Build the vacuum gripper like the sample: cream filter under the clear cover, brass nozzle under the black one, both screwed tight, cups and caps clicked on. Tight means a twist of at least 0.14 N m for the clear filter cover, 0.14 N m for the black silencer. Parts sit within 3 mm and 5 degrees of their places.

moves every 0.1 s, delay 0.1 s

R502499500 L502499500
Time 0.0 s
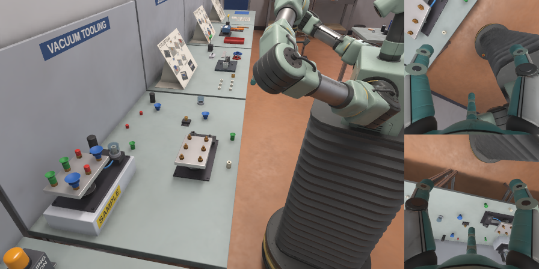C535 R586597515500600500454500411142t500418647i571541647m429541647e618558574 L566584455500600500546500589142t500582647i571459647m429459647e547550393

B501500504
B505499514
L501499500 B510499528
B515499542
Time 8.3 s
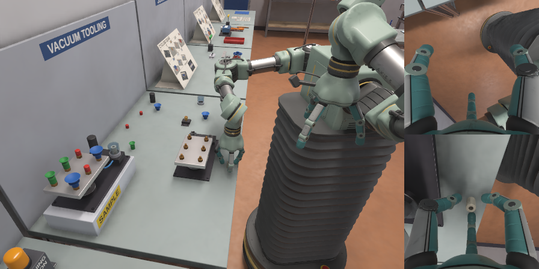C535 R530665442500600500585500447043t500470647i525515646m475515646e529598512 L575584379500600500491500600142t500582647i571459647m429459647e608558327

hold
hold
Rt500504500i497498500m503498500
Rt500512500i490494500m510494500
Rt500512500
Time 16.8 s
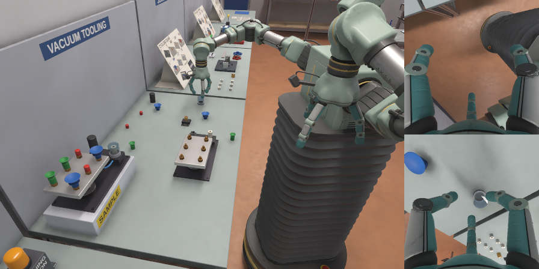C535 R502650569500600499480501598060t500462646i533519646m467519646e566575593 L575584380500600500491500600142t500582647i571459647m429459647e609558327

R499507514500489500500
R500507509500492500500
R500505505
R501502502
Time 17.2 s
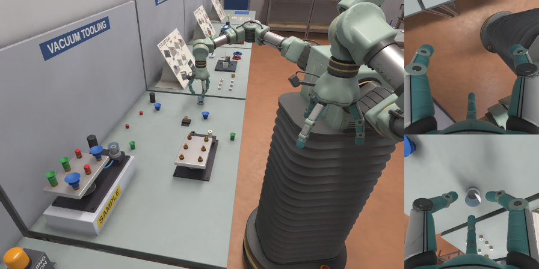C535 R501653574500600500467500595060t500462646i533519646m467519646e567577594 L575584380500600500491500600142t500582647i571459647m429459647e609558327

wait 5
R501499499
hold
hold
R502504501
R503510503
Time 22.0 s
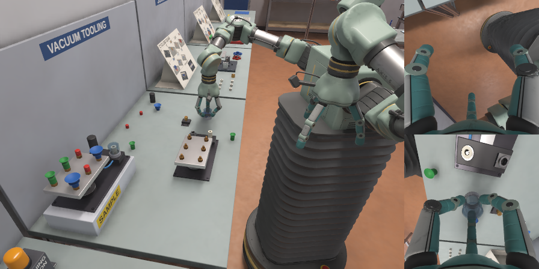C535 R510640497500600501412500548031t500478646i522512646m480512646e539565558 L575584379500600500491500600142t500582647i571459647m429459647e609558327

R506494464500484500500
R504497471500484500500
R503499478500486500500
R503502484499488500500
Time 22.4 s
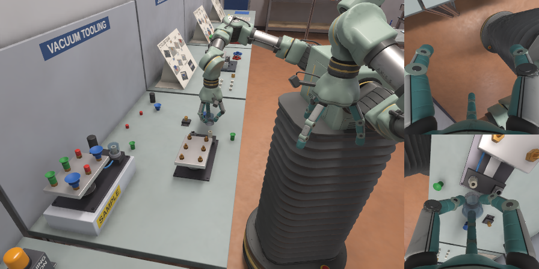C535 R511639482500600501404500529031t500478646i522512646m480512646e535563545 L575584379500600500491500600142t500582647i571459647m429459647e609558327

R502504490499492500500
R502505494499494500500
hold
hold
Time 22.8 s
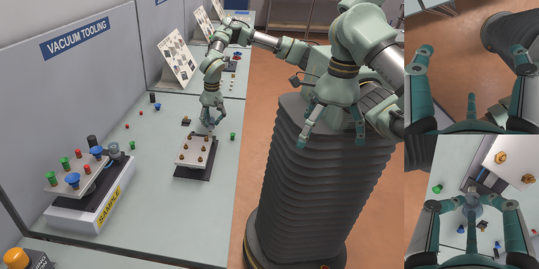C535 R512640478500600500402500519031t500478646i522512646m480512646e534564543 L575584379500600500491500600142t500582647i571459647m429459647e609558327

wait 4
R501499502
R501499503t500511496i484493493
hold
hold
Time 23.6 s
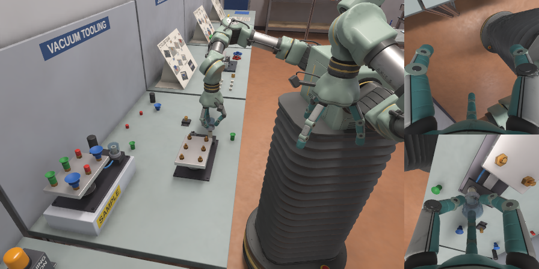C535 R512640478500600500402500519031t500478646i522513646m480512646e534564543 L575584379500600500491500600142t500582647i571459647m429459647e609558327

hold
hold
R501501500
R501504500
R501508500
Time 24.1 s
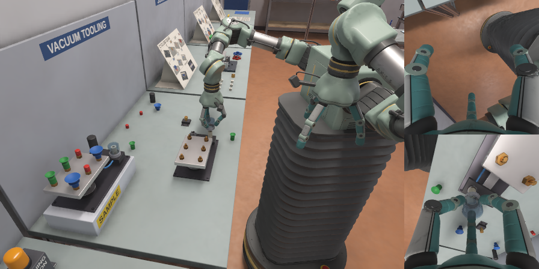C535 R512641478500600500402500519031t500478646i521513646m480512646e534564543 L575584379500600500491500600142t500582647i571459647m429459647e609558327

R501510501
R501512501
R501513501500499501500
R502514501500492501500
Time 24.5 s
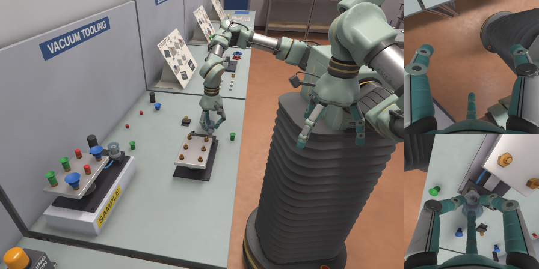C535 R512645478500600500402500519031t500478646i521513646m480512646e533566543 L575584379500600500491500600142t500582647i571459647m429459647e609558327

R502514501500485500500
R501512502500479500500
R501510502500476500500
R501508502500475500500
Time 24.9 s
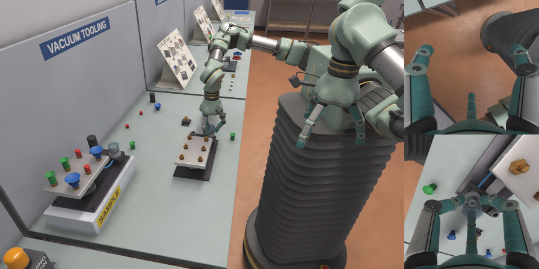C535 R512649478500600500400500502031t500478646i521513646m480512646e533569542 L575584379500600500491500600142t500582647i571459647m429459647e609558327

R501506501500475500500
R501504501500476500500i484491492
R501503501500476500500
R501503502500476500500
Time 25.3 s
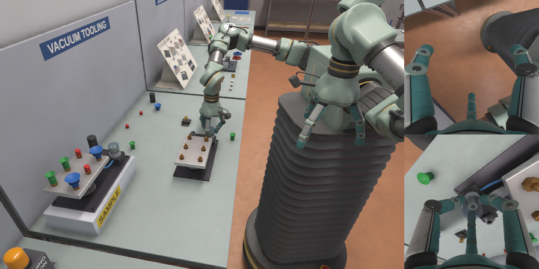C535 R512652478500600500405500470031t500478646i521513645m480512646e532569541 L575584379500600500491500600142t500582647i571459647m429459647e609558327

R501503502500477500500
R501502502500483500500
hold
Ri486490493m516494493
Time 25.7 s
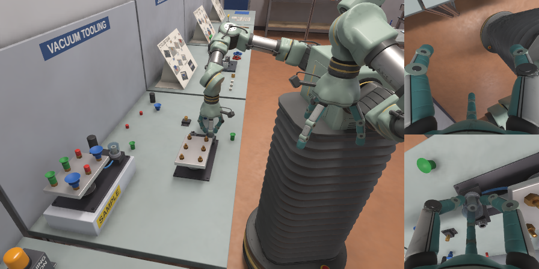C535 R512653478500600500413500451031t500478646i521514645m479510646e532569541 L575584379500600500491500600142t500582647i571459647m429459647e609558327

hold
hold
R501501502500523500500t500514494i483487491m520493491
R501501502500547500500t500521489i474482484m530488484
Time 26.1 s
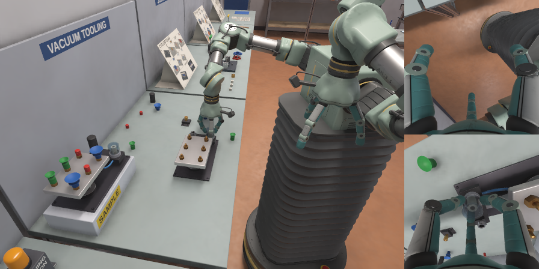C535 R512653478500600500411500454031t500478646i521513645m479511646e532569541 L575584379500600500491500600142t500582647i571459647m429459647e608558327

R501501501500565500500t500523488i472482482m531487482
R501501500500571500500i470484481m528484482
R501501500500573501500m526482483
R501500499500574501500t500523488i468486482m525482483
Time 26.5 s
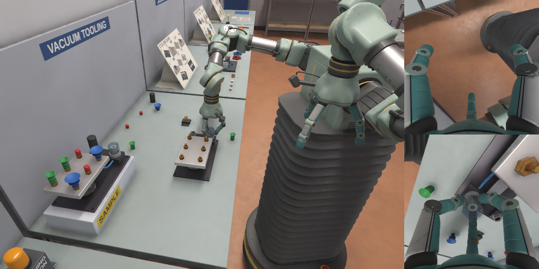C535 R512653478500600500401500517030t500478646i523510645m483513645e532571542 L575584379500600500491500600142t500582647i571459647m429459647e608558327

R500500500500574501500
R500500500500574500500
R499500500499574500500
R499500501500575501500i469486482m526482483
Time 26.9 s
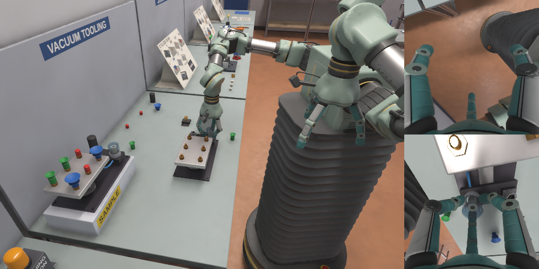C535 R512653478500600501446500584030t500478646i522511645m482513645e532575543 L575584379500600500491500600142t500582647i571459647m429459647e609558327

R498500501500575501500
R498500501500574501500
R498500502500574500500
R498500502500574501500
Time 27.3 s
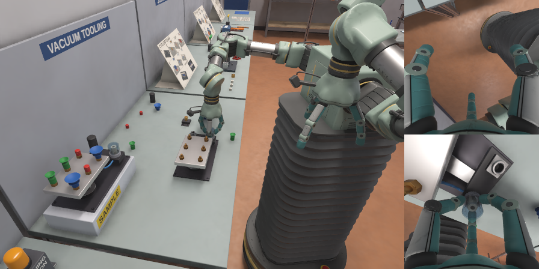C535 R512653477500600500536500593030t500478646i522511645m481512646e531580544 L575584379500600500491500600142t500582647i571459647m429459647e609558327

R498500503500574501500i469486482m527482482
R499500503500575501500
R499500504500575501500
R499500504500575500500
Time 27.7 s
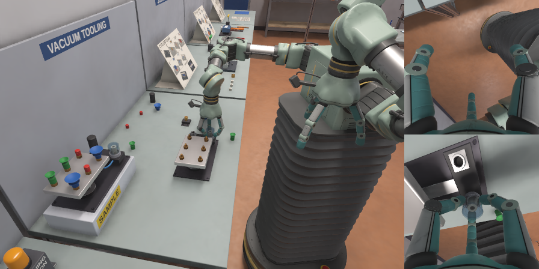C535 R511653477500600500589500546030t500478646i521512645m481512646e531583544 L575584379500600500491500600142t500582647i571459647m429459647e608558327

R500500504500574500500
R500500504500574500500
R500500504500574501500
R501500504500575500500
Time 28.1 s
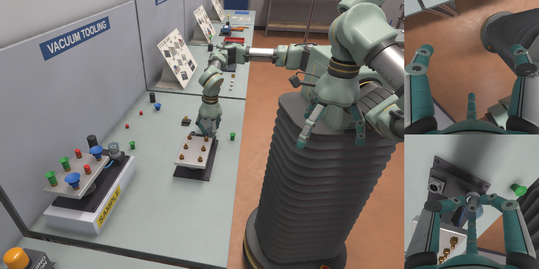C535 R511653478500600500590500456030t500479645i521512645m481512646e532590545 L575584379500600500491500600142t500582647i571459647m429459647e608558327

R501500504500575500500
R502500504500575500500
R502500503500574500500
R502500503500570500500
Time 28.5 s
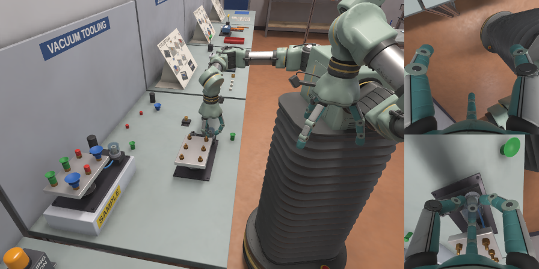C535 R511653478500600500537500407030t500479645i521513645m481512646e532595546 L575584379500600500491500600142t500582647i571459647m429459647e608558327

R502500503500551500500
R502500502501529500500
hold
hold
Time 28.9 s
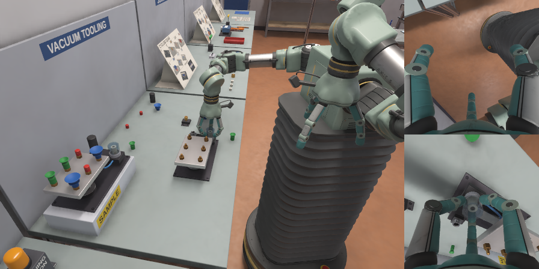C535 R511653478500600500484500401030t500479645i521513645m481512646e533600545 L575584379500600500491500600142t500582647i571459647m429459647e609558327

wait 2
Rt500512495i483492493m515490493
Rt500499500i499500500m501500500
Rt500499500i501501500m499501500
Rt500498500i502501500m498501500
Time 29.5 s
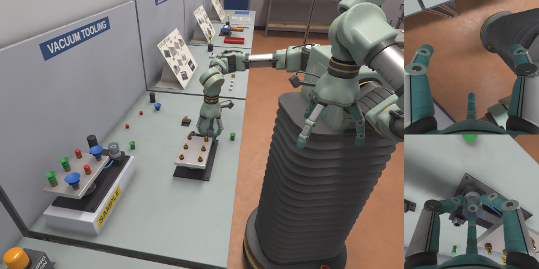C535 R512653478500600500483500401033t500477646i522513646m479513646e533600545 L575584379500600500491500600142t500582647i571459647m429459647e609558327

Rt500497500i502501500m498501500
Rt500494500i504502500m495502500
Rt500494500i505502500m495502500
Rt500495500i503501500m496501500
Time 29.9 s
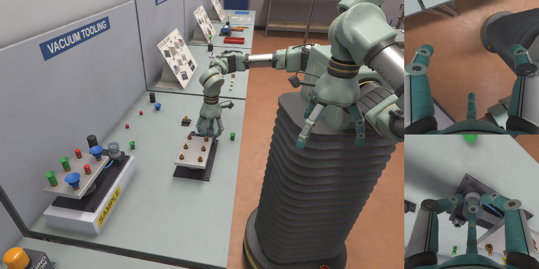C535 R512653478500600501483501402041t500473646i526515646m476515646e533600545 L575584379500600500491500600142t500582647i571459647m429459647e609558327

Rt500497501i501500501
hold
R501499500
hold
R501499499499488500500
R501499500499466500500
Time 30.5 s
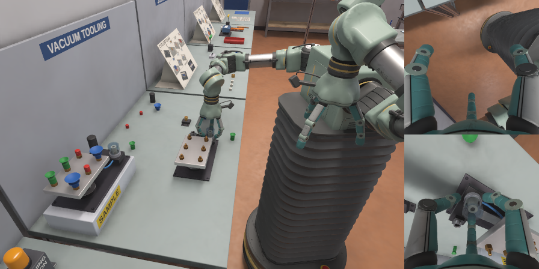C535 R512653478500600501483501401047t500468647i528516647m473516646e533600545 L575584379500600500491500600142t500582647i571459647m429459647e609558327

R501499500500445500500e498488499
R501498501500433500500
R501499501500429500500
R500498501500428500500
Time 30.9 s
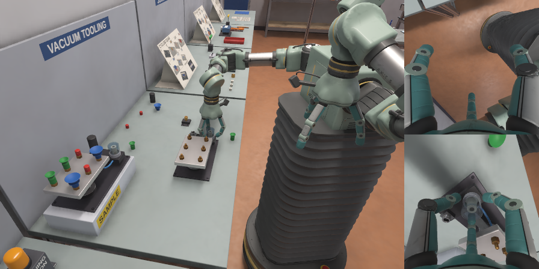C535 R512653478500600500532500405047t500468647i528516647m473516646e532597545 L575584379500600500491500600142t500582647i571459647m429459647e609558327

R501499501500427500500
R501499501500427500500
R501499501500427500500
R501498501500428500500
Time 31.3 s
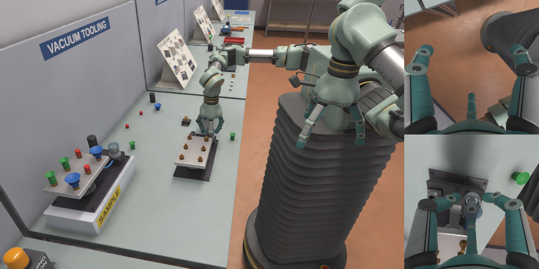C535 R512653478500600500591500460047t500468647i528516647m473516646e532590545 L575584379500600500491500600142t500582647i571459647m429459647e609558327

R501498501500428500500
R501498501500427500500
R501499501500427500500
R501499501500427500500
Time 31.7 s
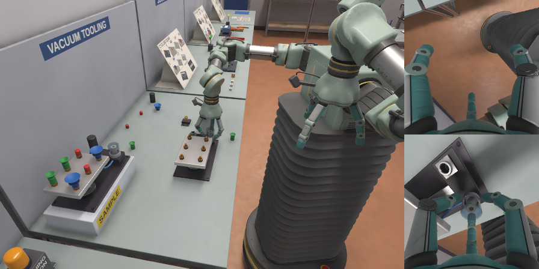C535 R512653478500600500592500540047t500468647i528516647m473516646e532584545 L575584379500600500491500600142t500582647i571459647m429459647e609558327

R501499501500428500500
R501499501500428499500
R501498501500427500500
R501498501500427500500
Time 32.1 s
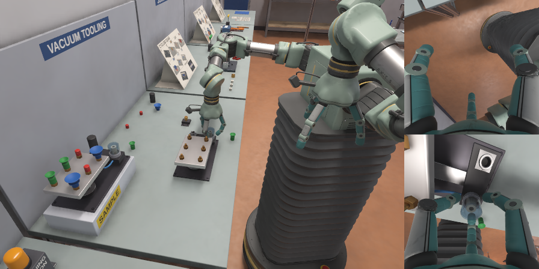C535 R512653478500600500522500598047t500468647i528516647m473516646e532578543 L575584379500600500491500600142t500582647i571459647m429459647e609558327

R501498502500427500500
R501499502500428500500
R501499501500428499500
R501499501500427499500
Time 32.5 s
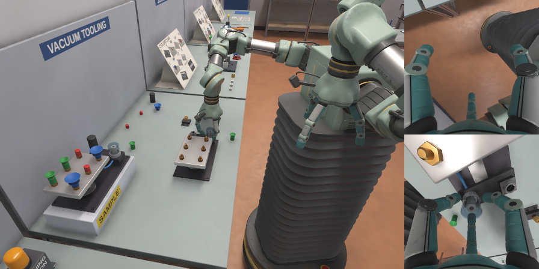C535 R512653478500600500443499582047t500468647i528516647m473516646e532574542 L575584379500600500491500600142t500582647i571459647m429459647e609558327

R501499501500440500500
R501499501500462500500
R501499501500482500500
hold
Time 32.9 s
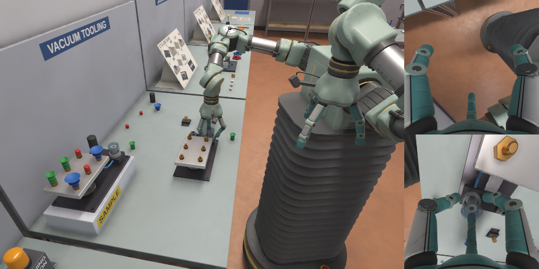C535 R512653478500600500406500535047t500468647i528516647m473516646e532571542 L575584379500600500491500600142t500582647i571459647m429459647e609558327

hold
hold
Rt500505500i496498500m503498500
Rt500506500i491495500m509495500
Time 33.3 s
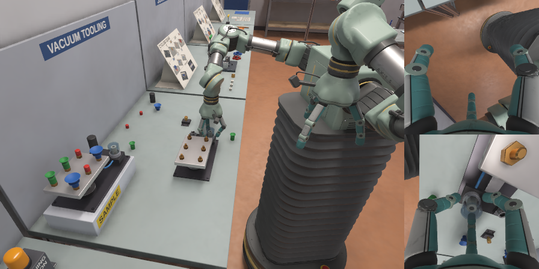C535 R512653478500600500405500530047t500469647i527516647m473516646e532571541 L575584379500600500491500600142t500582647i571459647m429459647e609558327

Rt500506500i495497500
Rt500506500i495497500m504497500
Rt500505498i494497497m505497497
Rt500514494i481490491m517490491
R501499501500504500500t500518491i476486486m523487487
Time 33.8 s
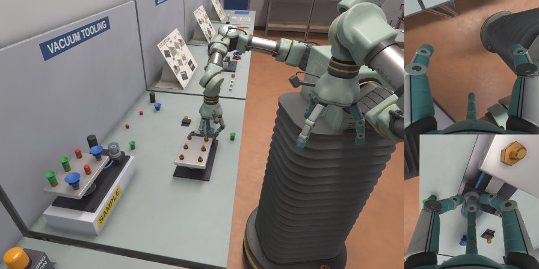C535 R512653478500600500405500530033t500475647i521512647m479512647e532571541 L575584379500600500491500600142t500582647i571459647m429459647e609558327

R501498501500523500500t500516493i478487488m521488489
R501498501500546500500t500516493i479488488m520489489
R501498501500563501500
R501498501500570501500m519488489e499515504
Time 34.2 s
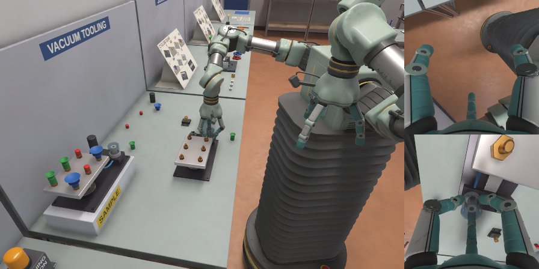C535 R512653478500600500413500550030t500477646i520511646m481512646e532572542 L575584379500600500491500600142t500582647i571459647m429459647e609558327

R501498501500572501500t500518491i476487486m522487487
R501498501500573501500t500520490i473485484m525485485
R501498501500573500500t500522488i471484481m527484482
R501498502500573500500m528484482
